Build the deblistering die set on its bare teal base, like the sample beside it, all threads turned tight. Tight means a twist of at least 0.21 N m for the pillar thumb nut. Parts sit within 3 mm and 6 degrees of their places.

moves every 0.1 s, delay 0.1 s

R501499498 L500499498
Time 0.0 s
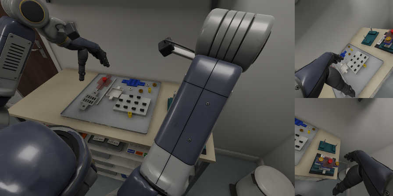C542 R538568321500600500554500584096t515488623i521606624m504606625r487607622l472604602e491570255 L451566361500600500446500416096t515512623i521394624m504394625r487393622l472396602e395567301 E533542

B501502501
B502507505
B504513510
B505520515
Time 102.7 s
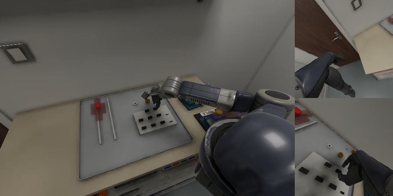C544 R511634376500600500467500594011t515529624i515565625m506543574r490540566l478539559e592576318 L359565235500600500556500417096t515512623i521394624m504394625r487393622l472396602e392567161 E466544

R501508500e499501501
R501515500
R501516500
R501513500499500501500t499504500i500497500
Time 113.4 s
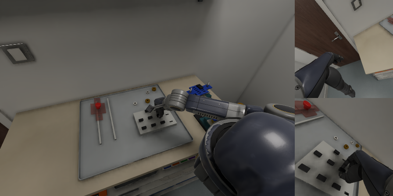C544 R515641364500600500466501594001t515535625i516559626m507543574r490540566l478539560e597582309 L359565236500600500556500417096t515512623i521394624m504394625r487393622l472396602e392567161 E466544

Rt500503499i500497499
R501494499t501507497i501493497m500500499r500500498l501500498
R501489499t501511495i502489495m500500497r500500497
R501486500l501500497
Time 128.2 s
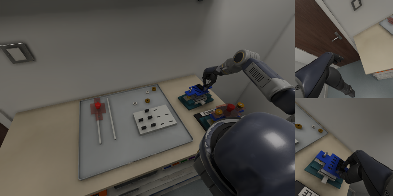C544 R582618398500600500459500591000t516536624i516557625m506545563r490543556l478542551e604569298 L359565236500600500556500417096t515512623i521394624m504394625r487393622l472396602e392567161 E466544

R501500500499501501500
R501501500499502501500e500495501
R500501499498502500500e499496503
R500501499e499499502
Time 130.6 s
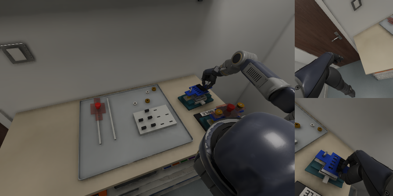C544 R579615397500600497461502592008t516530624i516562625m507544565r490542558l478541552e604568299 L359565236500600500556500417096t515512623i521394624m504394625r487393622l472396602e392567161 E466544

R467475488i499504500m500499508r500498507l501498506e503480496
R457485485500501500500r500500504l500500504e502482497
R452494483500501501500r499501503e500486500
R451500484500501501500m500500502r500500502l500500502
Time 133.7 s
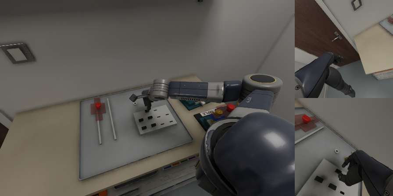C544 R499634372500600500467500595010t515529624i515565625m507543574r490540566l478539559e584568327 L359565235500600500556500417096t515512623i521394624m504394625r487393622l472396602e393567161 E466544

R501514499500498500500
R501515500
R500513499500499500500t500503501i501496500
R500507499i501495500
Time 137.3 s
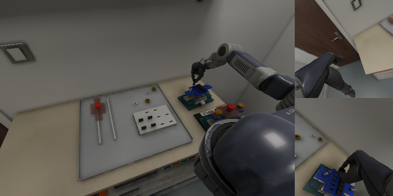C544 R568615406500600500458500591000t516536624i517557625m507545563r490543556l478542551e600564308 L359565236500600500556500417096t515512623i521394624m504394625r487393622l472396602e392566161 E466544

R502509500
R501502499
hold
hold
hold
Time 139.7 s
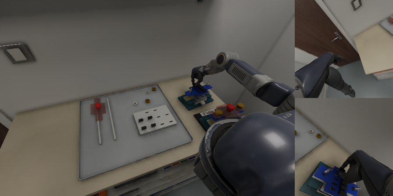C544 R569622406500600503460497592000t517536624i517557625m507545563r490543556l478542551e601568306 L359565236500600500556500417096t515512623i521394624m504394625r487393622l472396602e393567161 E466544

R500505499
R500505499
R500505498
R500504498
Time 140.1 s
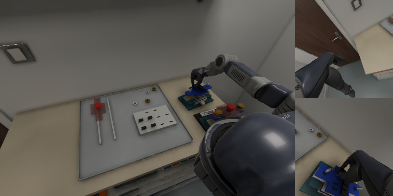C544 R569625406500600503460497592000t517536624i517557625m507545563r490543556l478542551e600570306 L359565236500600500556500417096t515512623i521394624m504394625r487393622l472396602e393567161 E466544

R500503499
hold
R500500499
hold
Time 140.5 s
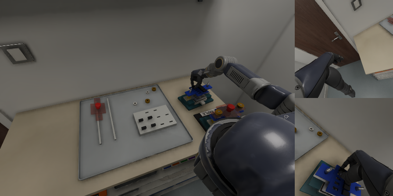C544 R569626406500600503460497592000t517536624i517557625m507545563r490543556l478542551e600571306 L359565236500600500556500417096t515512623i521394624m504394625r487393622l472396602e393567161 E466544

Rt501511497
Rt500505498i500494498
Rt501500500i500499500
Rt500498500i500502500
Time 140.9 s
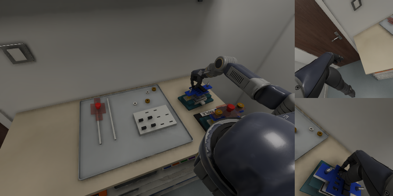C544 R569626406500600503460497592002t516535624i516557625m507545563r490543556l478542551e600571306 L359565236500600500556500417096t515512623i521394624m504394625r487393622l472396602e393567161 E466544

Rt500498500i500503500
R501495499t501500500i500501500
R500486499t500498500i500501500e501490500
R495476495t500496500i500505500m500498503r500499504l500499503e503482498
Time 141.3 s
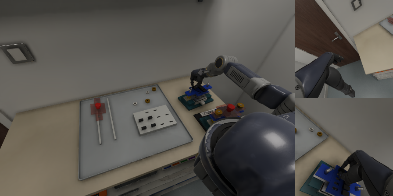C544 R569624406500600503460497592004t517533624i516559626m507545563r490543556l478542551e601569306 L359565236500600500556500417096t515512623i521394624m504394625r487393622l472396602e393567160 E466544

R487470489500501500500t499496500i499505500m500499503
R476472481t499497500i499505500m500499508r500498507l501498506
R465479474500501500500t499498500m500500505l500499504
R459489470r500500503l500500503e503480493
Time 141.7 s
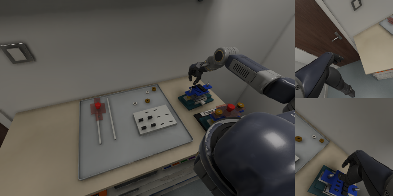C544 R559612399500600503461497592010t516529624i515565626m507544569r490541562l479540556e603560303 L359565236500600500556500417096t515512623i521394624m504394625r487393622l472396602e392566161 E466544

R457497469499502501500m499500502r500500502l500500502e501480496
R457503469m499500502r500500502e498485501
R457507469499501500500
R457510469499501500500m500500502r500500502l500500501
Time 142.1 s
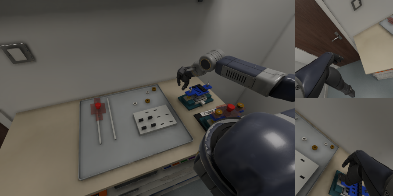C544 R540613386501600502463498593011t515529624i515565626m506544571r490541565l478540558e603553303 L359565236500600500556500417096t515512623i521394624m504394625r487393622l472396602e393566161 E466544

R458512469499502501500m500500502r500499501
R458514469m500500502e490501517
R458515470m500500502e489504520
R460517471499502500500l501499501e485512525
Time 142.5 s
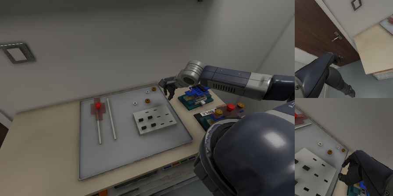C544 R521619372500600502465498594011t515529624i515565626m506543573r490540566l478540559e599554310 L359565236500600500556500417096t515512623i521394624m504394625r487393622l472396602e393566161 E466544

R460519471e481518528
R464520474e480519527
R472520479500501501500e481519522 Le500500500
R482519486
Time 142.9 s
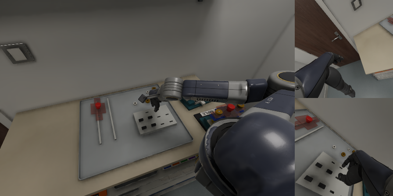C544 R506628362500600501467499594011t515529624i515565626m506543574r490540566l479539560e591562320 L359566236500600500556500417096t515512623i521394624m504394625r487393622l472396602e393567161 E466544

R492518492499501500500
R498512497
hold
R501501500
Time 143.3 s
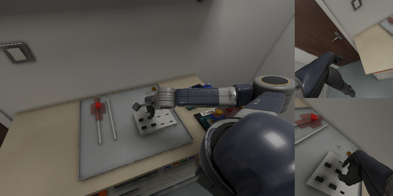C544 R503633360500600500468500595011t515529624i515565626m506543574r490540566l479539560e589566322 L359565235500600500556500417096t515512623i521394624m504394625r487393622l472396602e393566161 E466544

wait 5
R501500500
hold
hold
hold
R501507499500499500500
R501514499
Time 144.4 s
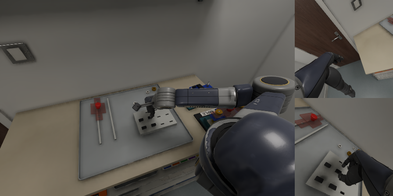C544 R503635360500600500467500594011t515529624i515565626m506543574r490540566l479539560e589567322 L359565236500600500556500417096t515512623i521394624m504394625r487393622l472396602e393566161 E466544

R501516499
R501513500t500504500i500495500e500506500
R501507500500499501500
Rt500504500i500494500
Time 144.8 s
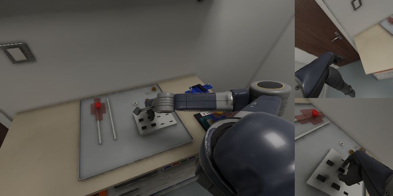C544 R503640360500600500467500594008t515530624i515563626m506543574r490540566l479539560e589571322 L359565236500600500556500417096t515512623i521394624m504394625r487393622l472396602e393567161 E466544

Rt500504500i501494500
Rt500504500i501494500
Rt500504500i501494500
R501498499t500501500i500497499
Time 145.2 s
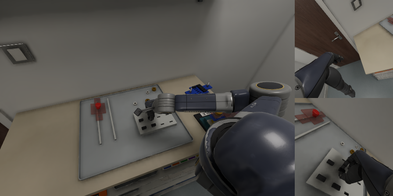C544 R503641360500600500466500594002t515534625i516558626m506543574r490540566l479539560e589571322 L359566236500600500556500417096t515512623i521394624m504394625r487393622l472396602e393567161 E466544

R501494499t500505498i501493497m500500499r500500499l500500499
R501489499t501510496i502489495m500500497r500500497l500500497
R501486499t501512496i502489496l501500497
R501486499t501512496m500500497r500500497
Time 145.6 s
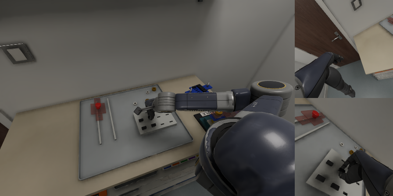C544 R503637360499600500466500594000t515534624i516556625m506544572r490540563l479539557e589568322 L359566235500600500556500417096t515512623i521394624m504394625r487393622l472396602e393567161 E466544

R501491499m500500497r500500497l501501497
Rm500500497
Ri501489496m500500497r500500497
R500500500m500500497r500500497l500500498
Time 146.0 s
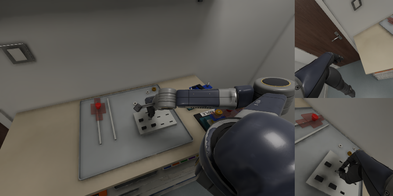C544 R503634360500600500466500594000t515535624i516556626m506544569r490540561l479540555e590567322 L359566236500600500556500417096t515512623i521394624m504394625r487393622l472396602e393567161 E466544

R501499500
R504493502m500500497r500501498l500500498
R509485505
R519479510501499500500m500500497r499501498l500501499e512478488
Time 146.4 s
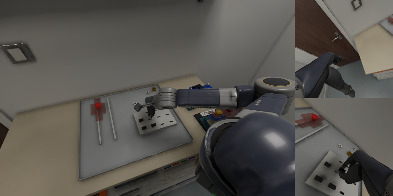C544 R505632361500600500466500594000t515535624i516556626m506544565r491540558l479540552e591565320 L359566235500600500556500417096t515512623i521394624m504394625r487393622l472396602e393567161 E466544

R528476516 Le499502501
R535475521500499500500
R538475524499498500500m500501499r500502499l500501499
R540475525500498500500
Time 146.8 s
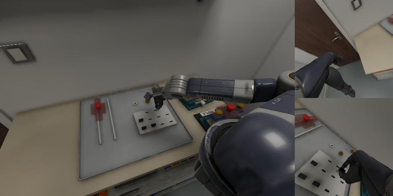C544 R517622369500600500464500593000t515535624i516556626m506544564r490541557l478541552e598554311 L359565235500600500556500417096t515512623i521394624m504394625r487393622l472396602e393567161 E466544

R540478525e511484478
R541479525500499500500e508489482
R542480526500498500500e507498486
R542483526e505504491
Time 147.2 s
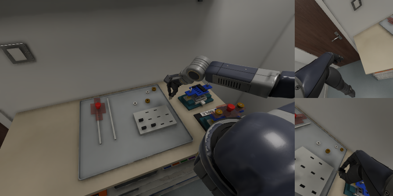C544 R534612380500600500462500593000t515535624i516556626m506545563r490542556l478541551e602549302 L359565236500600500556500417096t515512623i521394624m504394625r487393622l472396602e392567161 E466544

R542485526500498500500e504507494
R544487527e502508498
R544491527501498499500e500511503
R543498527501498499500e499516506
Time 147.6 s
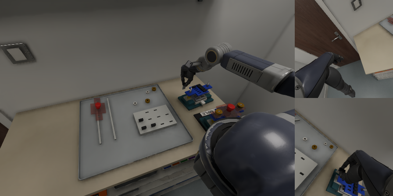C544 R553606392499600500460500592000t515535624i516556626m506545563r490542556l478541551e603553301 L359565236500600500556500417096t515512623i521394624m504394625r487393622l472396602e392567161 E466544

R541505525500498500500e497516509
R533516520
R522524513
R511524506501499499500
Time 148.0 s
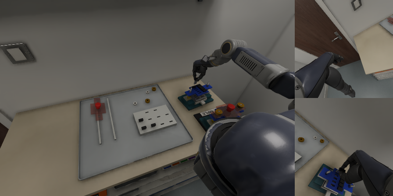C544 R569612402499600500458500591000t515535624i516556626m506545563r490542556l478541551e602561305 L359565236500600500556500417096t515512623i521394624m504394625r487393622l472396602e392567161 E466544

R504518501
R501509499
hold
hold
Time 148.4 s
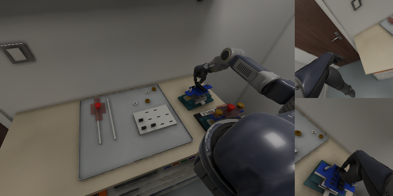C544 R570618403500600501457499590000t515535624i516556626m506545563r490542556l478541551e602565305 L359565236500600500556500417096t515512623i521394624m504394625r487393622l472396602e392567161 E466544

hold
R500499499
R499499499
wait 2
R500499498t502510497
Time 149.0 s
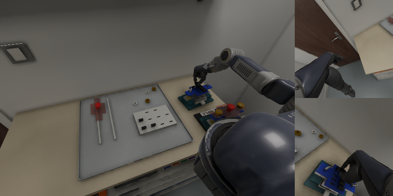C544 R570617403500600501457499590000t515535624i516556626m506545563r490542556l478541551e602565305 L359565236500600500556500417096t515512623i521394624m504394625r487393622l472396602e392567161 E466544

hold
hold
hold
R501500499500501501500
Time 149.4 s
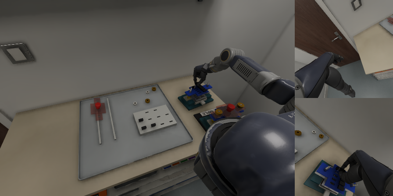C544 R570617403500600501458499591000t515535624i516556625m506545563r490542556l478541551e602564305 L359565236500600500556500417096t515512623i521394624m504394625r487393622l472396602e392567161 E466544

R501501499500502501500
R501501499500502501500
R501500499500501501500
R501500499500501501500
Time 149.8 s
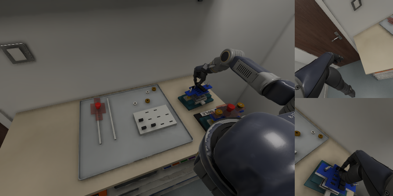C544 R570618403498600501460499591000t515535624i516556625m506545563r490542556l478541551e602565304 L359565236500600500556500417096t515512623i521394624m504394625r487393622l472396602e392567161 E466544

R501502499500501501500
R501504499
R501505499
R500505499e500501499
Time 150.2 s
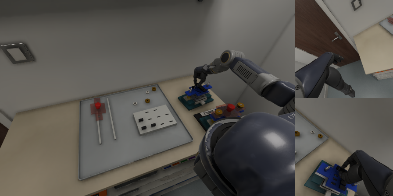C544 R570620403498600500460499592000t515535624i516556625m506545563r490542556l478541551e602566304 L359565236500600500556500417096t515512623i521394624m504394625r487393622l472396602e392567161 E466544

R500505499
R500505499
R500505499
R500504499
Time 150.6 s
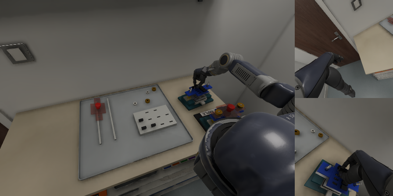C544 R570623403498600500460499592000t515535624i516556625m506545563r490542556l478541551e602567304 L359565236500600500556500417096t515512623i521394624m504394625r487393622l472396602e392567161 E466544

R501503499
hold
hold
hold
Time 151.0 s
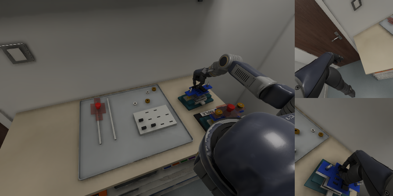C544 R571623403498600501460499592000t515535624i516556625m506545563r490542556l478541551e602568304 L359565236500600500556500417096t515512623i521394624m504394625r487393622l472396602e392567161 E466544

R500500499t501508498i501491497
Rt500503499i500497499
Rt500499500i500501500
R500498499
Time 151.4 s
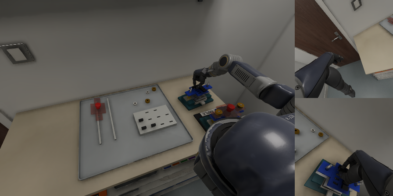C544 R570623403498600501460499592002t515534624i516557626m506545563r490542556l478541551e602568305 L359565236500600500556500417096t515512623i521394624m504394625r487393622l472396602e392567161 E466544

R500491499t500499500i500502500
R497482497t500498500i499503500e502489497
R488476489500501500500t500494500i499508500m500500502r500499502l500499501e505480492
R478477479t500495500i499507500m500498504r500499504l500499503e506478489
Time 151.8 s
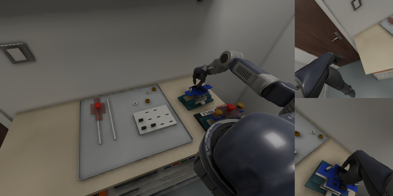C544 R568617401498600501461498592006t515531624i515560626m506545563r490542556l478541551e603563303 L359565235500600500556500417096t515512623i521394624m504394625r487393622l472396602e392567161 E466544

R468484470500501500500t500498500m500499507e507482485
R462493465500501500500i500501500m500500505r500499506l501499505e506482485
R460500464500501500500m500500503e504482488
R460503464500501500500m500500502r500499505l500500503
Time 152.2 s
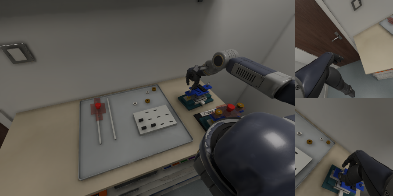C544 R553613388498600501462498593011t515529624i515565626m507544570r490541563l479540556e605555297 L359565236500600500556500417096t515512623i521394624m504394625r487393622l472396602e392567161 E466544

R460506465500502500500m500500502r500500502l500500502
R460508464m500500502r500500502l500500502
R460509464499501500500m500500502e495492508
R460512464499501500500m500500502e494497513
